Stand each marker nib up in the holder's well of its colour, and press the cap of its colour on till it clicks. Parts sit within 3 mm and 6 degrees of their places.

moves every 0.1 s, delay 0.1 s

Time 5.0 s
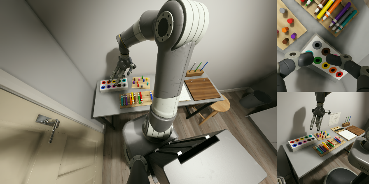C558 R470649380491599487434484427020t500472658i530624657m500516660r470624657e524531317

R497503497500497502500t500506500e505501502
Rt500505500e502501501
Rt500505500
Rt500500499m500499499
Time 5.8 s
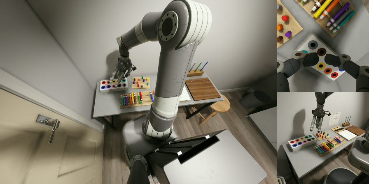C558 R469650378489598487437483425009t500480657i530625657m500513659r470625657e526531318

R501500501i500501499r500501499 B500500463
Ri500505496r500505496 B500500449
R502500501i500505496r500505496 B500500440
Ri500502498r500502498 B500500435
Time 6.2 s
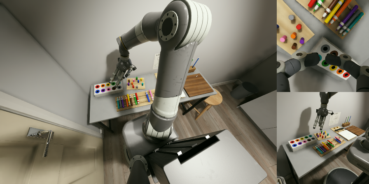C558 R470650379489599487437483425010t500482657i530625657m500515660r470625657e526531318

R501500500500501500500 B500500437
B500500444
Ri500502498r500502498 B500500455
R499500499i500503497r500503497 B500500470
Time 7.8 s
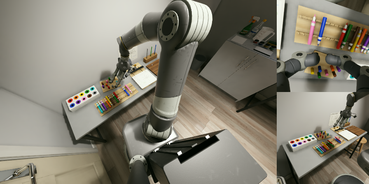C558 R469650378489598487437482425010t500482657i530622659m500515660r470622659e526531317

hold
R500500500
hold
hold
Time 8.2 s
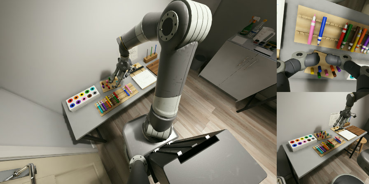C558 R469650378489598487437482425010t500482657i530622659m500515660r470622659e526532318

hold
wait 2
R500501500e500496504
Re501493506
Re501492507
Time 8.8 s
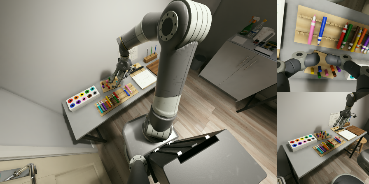C558 R469652378489598487436482425010t500482657i530622659m500515660r470622659e526532319

Re500491507
Re500490508
Re501489510
Re501488511
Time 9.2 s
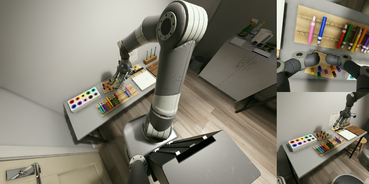C558 R469657378489598486437482425010t500482657i530622659m500515660r470622659e526533323

Re500487511
Re500487512
Re500487512
Re499487512
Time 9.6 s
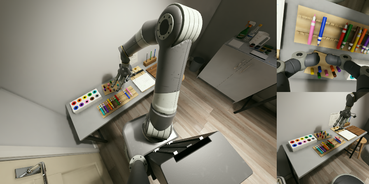C558 R469666378489598486436482425010t500482657i530622659m500515660r470622659e526536328

Re499487512
Re499488512
Re499488512
Re498488512
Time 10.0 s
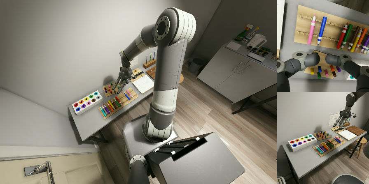C558 R469675378489598486437482425010t500482657i530622659m500515660r470622659e526540334

Re498488512
Re498489511
Re498491510
R500499500e499492508
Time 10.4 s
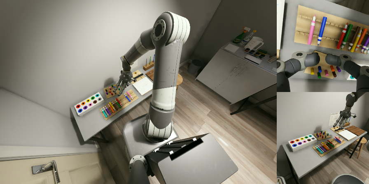C558 R469684378489598486437482425010t500482657i530622659m500515660r470622659e525544339

Re499493506
Re499494505
R500499500
Re499497502
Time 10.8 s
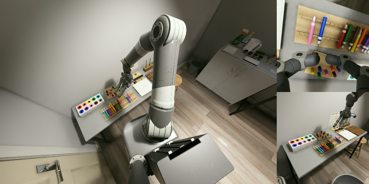C558 R469689378489598487437482425010t500482657i530622659m500515660r470622659e524547342

hold
hold
hold
hold
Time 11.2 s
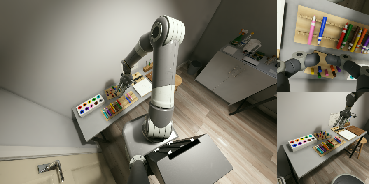C558 R469690378489598487437482425010t500482657i530622659m500515660r470622659e524548342

R504507499499501501500t500498500m500503500
R508516499499502502500
R511527499498504503500
R513536498496506503500
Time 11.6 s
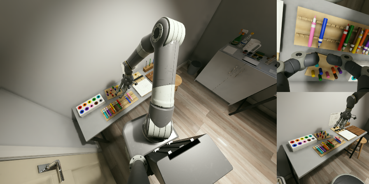C558 R472697378486598485435479427014t500480658i530622659m500517660r470622659e527552346

R514542498495507504500
R514543498496508505500
R513541498496508505500
R510537498496507505500
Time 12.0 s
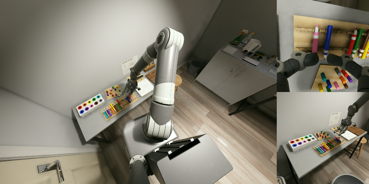C558 R478716377477595480428470437014t500480658i530622659m500518660r470622659e534566357

R507528499497505504500
R505517500499503502500
R502509499499502501500
R501505499
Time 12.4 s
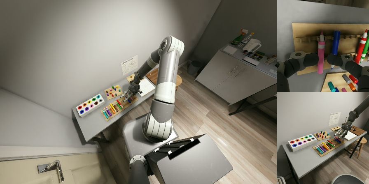C558 R480725377472593478426464443014t500480658i530622659m500518660r470622659e540575361

R501502501500501501500
R501501500
hold
hold
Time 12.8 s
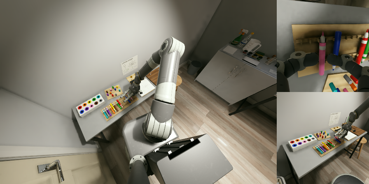C558 R480725377471593478426464443014t500480658i530622659m500518660r470622659e541576361

R498507498500499499500
R496514497500498499500
R495515496
R496512497501499500500
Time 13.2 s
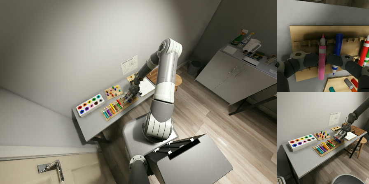C558 R479730375472593477427464442014t500480658i530622659m500518660r470622659e539580363

R497510497
R497509498
hold
R500501499
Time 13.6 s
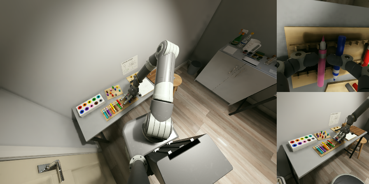C558 R478734374473594478427465441014t500480658i530622659m500518660r470622659e537582365

hold
Rt500506500i500503498m500495500r500503498
hold
Rm500495500
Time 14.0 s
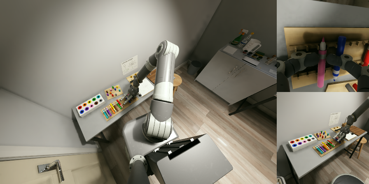C558 R478734374473594478427465441009t500483658i530623658m500515660r470623658e537582365

Rt500499500m500499499
Rt500501498i500498502m500495497r500498502
Rt500504497i500493506m500492495r500493506
Rt500506497m500491495
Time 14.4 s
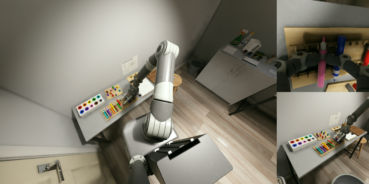C558 R478734374473594478427465441008t500483658i530622659m500514660r470622659e537582365

Ri500492506r500492506
R498499502499500499500i500492506m500490495r500492506
R494497507498500499500t500506496i500492506r500492506
R491496510496500497500i500492505r500492505
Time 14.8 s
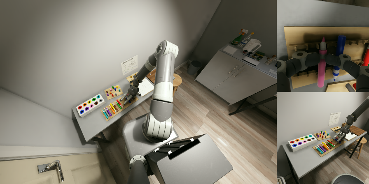C558 R477733376473594477427465442008t500483658i530612667m500514660r470612667e536583365

R492497510493500494500i500492505r500492505
R493499508492501493500i500492505m500491496r500492505
R495500506493501494500i500492505r500492505
R497500503495500496500t500507496i500493504r500493504
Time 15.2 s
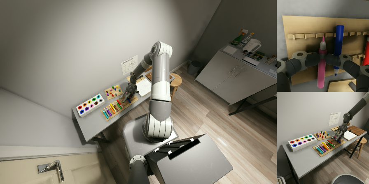C558 R474732379481592467423465447008t500483658i530603673m500514660r470603673e528585367

R499500501497500498500
Rt500503498i500500499m500495498r500499500
R499500500t500499500i500503498m500499500r500503498
Rt500498500i500504498m500501500r500504498
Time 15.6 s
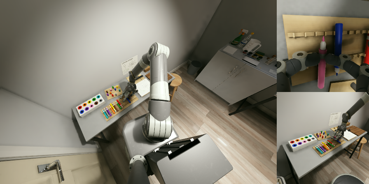C558 R474732379483592464422465448008t500483658i530600674m500514660r470599674e526586368

Rt500497500m500503500
Rt500497500i500502499m500504500r500503499
Ri500511493r500512493
Rt500499500i500516489r500514490
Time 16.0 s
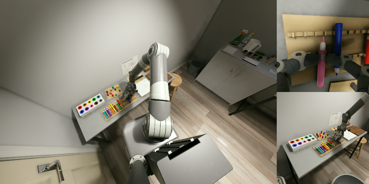C558 R473733379483592464422465447014t500480658i530605671m500517660r470607671e526586368

R500500500501500500500i500516489
R501499500502500501500i500512491r500505496
R501498499505501502500i500507494r500507495
R502497498509502502500r500506495
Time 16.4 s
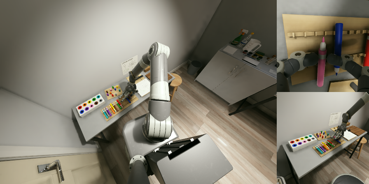C558 R474732379481593468423466447015t500479658i530622659m500518660r470615665e527585367

R503498496512503503500i500502498r500505496
R503498495514503504500r500507494
R504498495515503505500
R503498494516503506500r500504496
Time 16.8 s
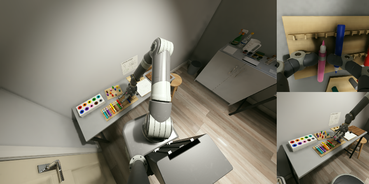C558 R475731378475596488422473444015t500479658i530624657m500518660r470623659e528576363

R503499493516503505500
R503500494516504505500
R503501494516503505500t500501499m500498499
R503502494514502505500t500503499i500495504m500495498r500501499
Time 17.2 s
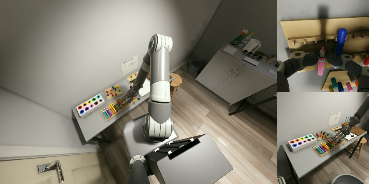C558 R476731376468594513421481442015t500479658i530624657m500518660r470621661e523571361

R503502496511502503500t500501499i500501500m500499499r500504496
R503502497507502502500t500502499i500497502m500497498r500502498e494505503
R501502498504501501500t500502501i500503498m500500501r500505496
Rt500501500i500501500m500498500r500504496
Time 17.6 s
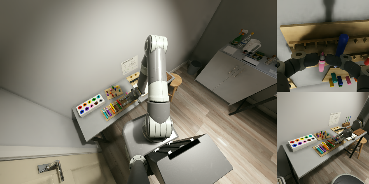C558 R477732374465590524420484442010t500481657i530623659m500514659r470620662e519573362

R500500500t500502499i500494505m500497499r500500499
Rt500501500i500500499m500501501r500505496
Rt500504500m500496501r500506495
Rt500504501i500505496
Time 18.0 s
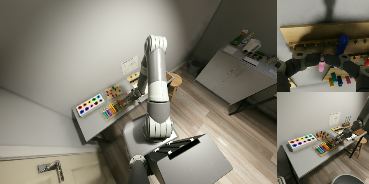C558 R477732374465590525420485442007t500483657i530622659m500513660r470621661e519573362

Rt500504500m500495500
Rt500499500m500499500
Rt500501498i500497503m500496497r500499501
Rt500502498i500493506r500494505
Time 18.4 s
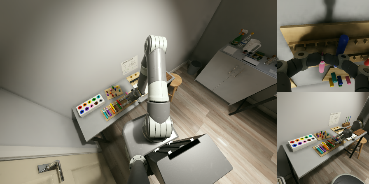C558 R477732374465590525420485442004t500484658i530625657m500511660r470624657e519573362

R500496501500499500500t500503498i500492507m500495497r500492507
R501489502500497500500i500492506m500496498r500492507
R500479504498497498500i500494505r500493505
R497468509495498494500i500495504
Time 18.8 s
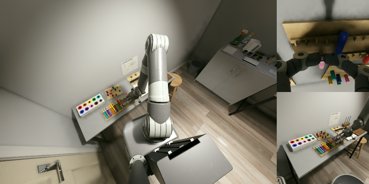C558 R477727375465591523421485440004t500484658i530615665m500511660r470615665e520568359

R494464513493498491500i500495504r500496503
R492468516493498491500i500498501r500494504
R490475517493499492500
R487482518494500492500i500501499r500498501
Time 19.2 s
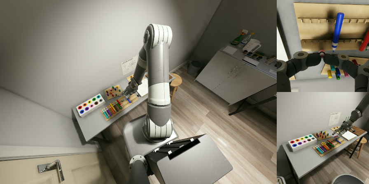C558 R474714382477596513421489439003t500484658i530609670m500511660r470608670e517555349

R486487517495500494500r500498501
R488492513497499496500
R494496508498499497500r500497502
R497498503
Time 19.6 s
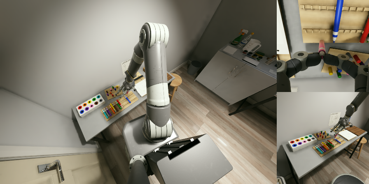C558 R470710387484598507421491439003t500484658i530608670m500511660r470606671e512554348

hold
hold
hold
R499491499t500505498i500504497m500493497
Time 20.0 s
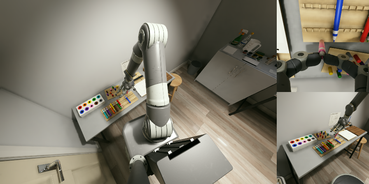C558 R469710387484598507421491439003t500484658i530608670m500511660r470605672e512554348

R495481498t500506497i500503498m500492496r500498501
R481479492499500499500i500502499r500497501
R466482486498501498500t500506497i500501499m500491495r500496502e472489483
R455486483498501497500r500496502e464493483
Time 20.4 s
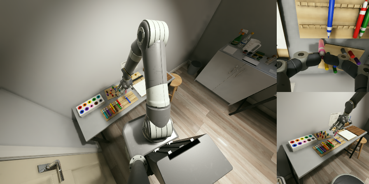C558 R461702384485599506421492440003t500485658i530608670m500511660r470602673e506549342

R452489481498500496500i500499500r500495502e465497486
R454491481497500496500i500496502e467501489
R453493481497500497500i500494503r500496502e468503490
R452496481497499498500i500494504e469506491
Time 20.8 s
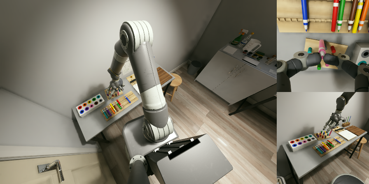C558 R440697375491600502420494440003t500485658i530605672m500511660r470597675e492549337

R452497481498499497500i500494503r500498501e469508492
R453498481498500497500e470510493
R452499481497500497500
R452500481497500498500i500497501
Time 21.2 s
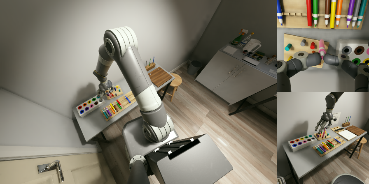C558 R419696367496600498420495440003t500485658i530598675m500511660r470595676e478554334

R452500480498500498500
R453500480498500497500i500497501
R453500481498500497500
R452500481498500498500
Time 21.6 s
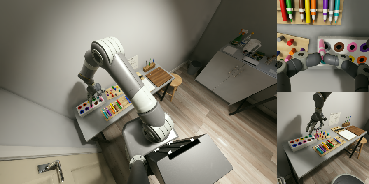C558 R398696358500600494420497440003t500485658i530595676m500511660r470594676e465562331

R453500481498500498500
R456500482498500498500
R461500484498500498500
R472500489498500499500
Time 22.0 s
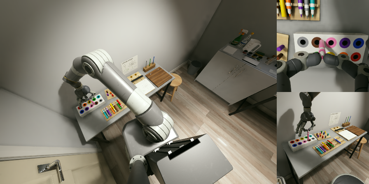C558 R379696350504600491420498441003t500485658i530595676m500511660r470595676e452573327

R483500494499500500500
R493499498
R498499499500500500500
hold
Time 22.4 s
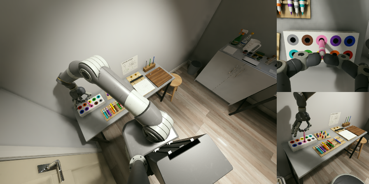C558 R374696349505599490420498441003t500485658i530595676m500511660r470595676e449576326

hold
R501505501
R501510501500500501500
R500513500
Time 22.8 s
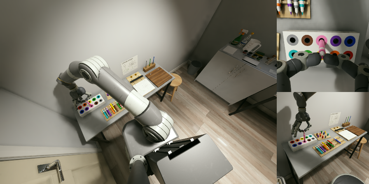C558 R374699349505599490420498441003t500485658i530595676m500511660r470595676e449577326

R500513500
R500516500
R500520500
R501519500
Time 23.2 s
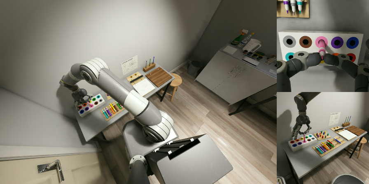C558 R374706349505599490420498441003t500485658i530595676m500511660r470595676e447582327

R500514500t500505497m500493496
R500507500t500502499m500498499
R500502500t500499500m500501500
R500500500t500497500m500502500
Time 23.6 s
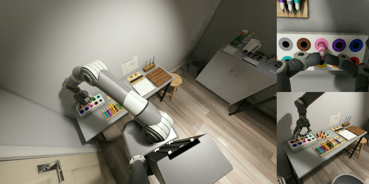C558 R374710349504599490420498441003t500485658i530595676m500511661r470595676e447584328

Rt500496500m500503500
Rt500498500i500511494m500504500r500511494
Ri500517491r500517491
R500498500i500517490m500501500r500517490
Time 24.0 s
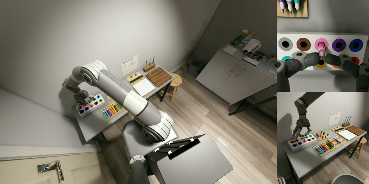C558 R374710349504599490420498441010t500482658i530604672m500515660r470604672e447584328

R501490500i500515490r500516489
R504481501t500501500i500513490r500514490
R518480507498499499500i500510492r500511492
R533484513495499499500i500507495r500506495
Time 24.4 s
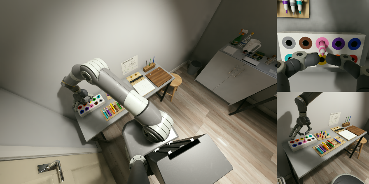C558 R377704350505599489420497440010t500482658i530621660m500515660r470623659e450579329

R544490517493499499500
R549494518493499498500r500502498
R549497518493499498500
R549499518493499498500
